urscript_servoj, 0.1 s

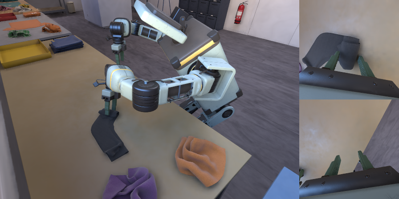R joints 134 45 -79 113 103 -103 -84, 469 -200 134, 1 0 -100, -45 -89 -1, 54. L joints 134 28 -102 102 -99 97 44, 546 170 26, 18 33 -93, -45 -81 -38, 57. Torso joints 281. Base. Camera 461 872 626, -14 -78 -61, -98 17 0
servoj([2.3444, 0.7909, -1.3815, 1.9641, 1.7901, -1.8013, -1.4605]) # right
rq_move(129) # right
servoj([2.3433, 0.4921, -1.7719, 1.7837, -1.7336, 1.6895, 0.7640]) # left
rq_move(124) # left
set_torso([0.281])
set_base([0.000, 0.000, 0.0000])

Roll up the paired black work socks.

servoj([2.3442, 0.7904, -1.3816, 1.9631, 1.7900, -1.8015, -1.4610]) # right
servoj([2.3442, 0.4844, -1.7828, 1.7813, -1.7466, 1.6970, 0.7680]) # left
rq_move(133) # left
